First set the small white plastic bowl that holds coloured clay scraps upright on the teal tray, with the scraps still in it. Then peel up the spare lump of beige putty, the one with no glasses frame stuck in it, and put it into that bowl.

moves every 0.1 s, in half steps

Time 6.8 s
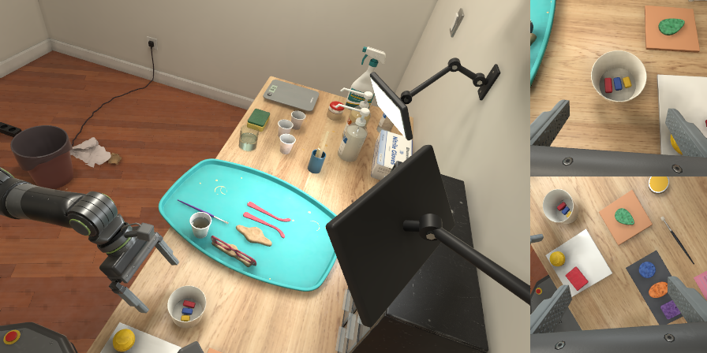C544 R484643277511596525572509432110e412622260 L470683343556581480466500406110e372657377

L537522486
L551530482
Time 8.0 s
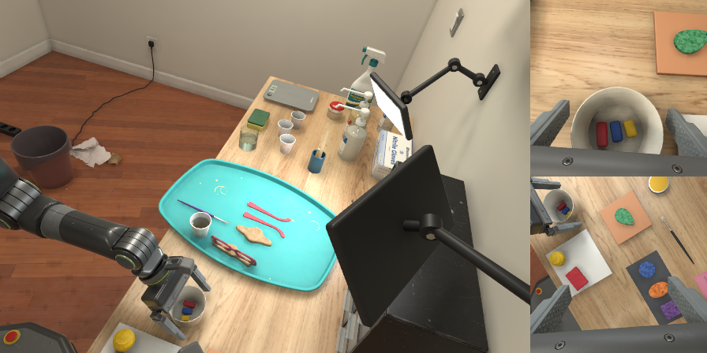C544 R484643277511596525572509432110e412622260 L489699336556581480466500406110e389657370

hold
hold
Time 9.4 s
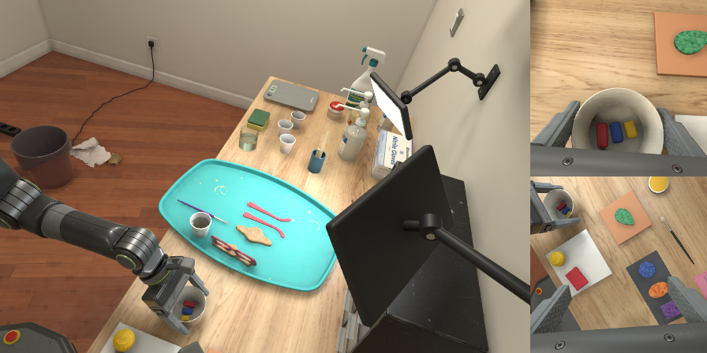C544 R484643277511596525572509432110e412622260 L490699336556581480466500406086e389657370

hold
L498498500500500498496
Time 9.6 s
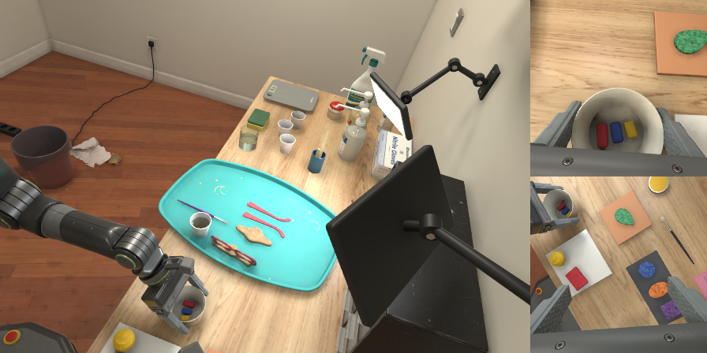C544 R484643277511596525572509432110e412622260 L489699336556581480466500406083e389657370

hold
L498498500500500500500
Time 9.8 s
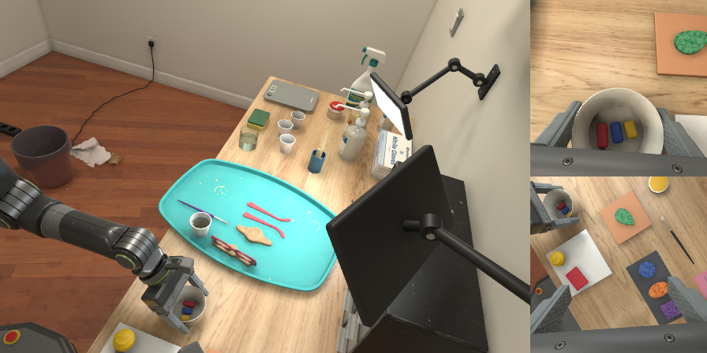C544 R484643277511596525572509432110e412622260 L490699336556580480466500406083e389657370

L498494500
L498474502
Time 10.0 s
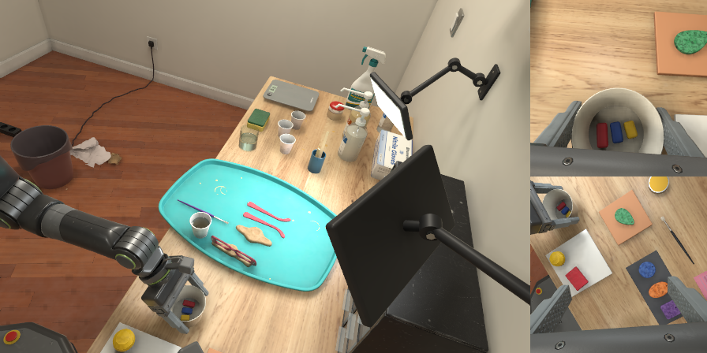C544 R484643277511596525572509432110e412622260 L489699337556580480466500406083e389657370

L497452504
L497436504500498500500
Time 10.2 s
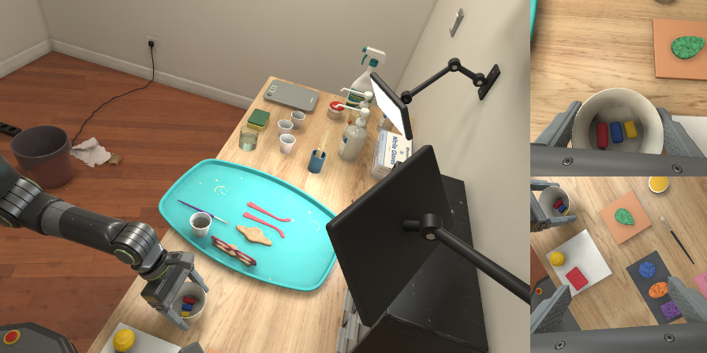C544 R484643277511596525572509432110e412622260 L489694337556580480466500406083e389657371

L499428504
L499430506500498500500
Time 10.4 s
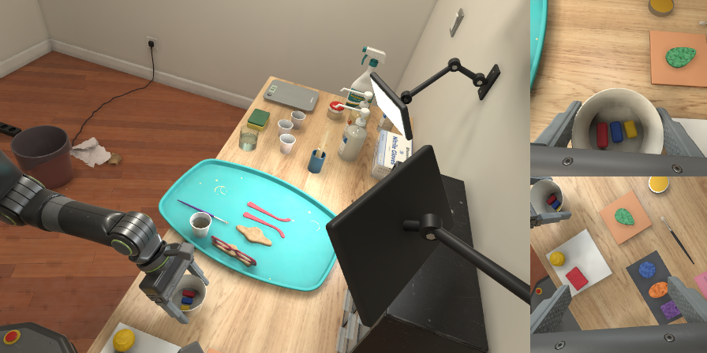C544 R484643277511596525572509432110e412622260 L489688337556580481467500406083e391657372

L499440506
L500464502
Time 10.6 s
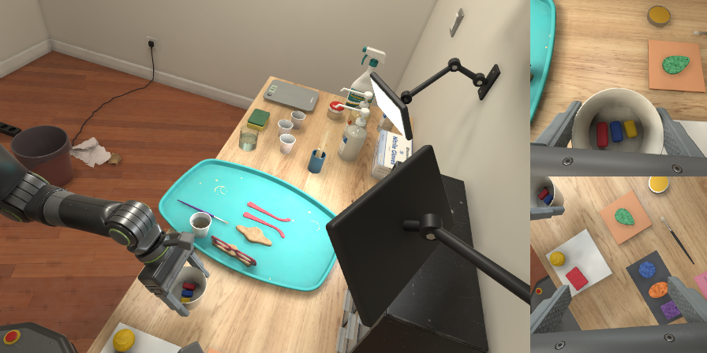C544 R484643277511596525572509432110e412622260 L489680338556580481468500405083e393656374

hold
hold
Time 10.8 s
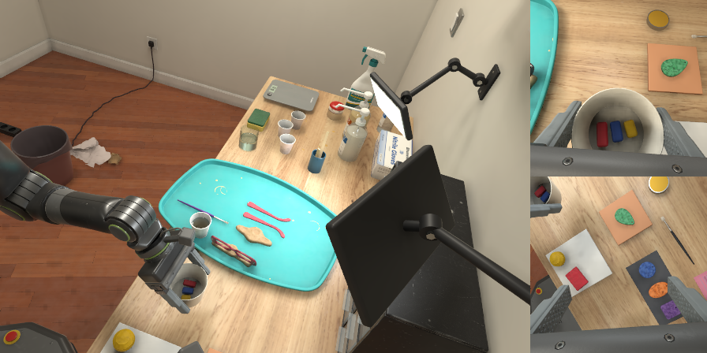C544 R484643277511596525572509432110e412622260 L490678338556580481468500405083e394656374

hold
L501498533500498500500
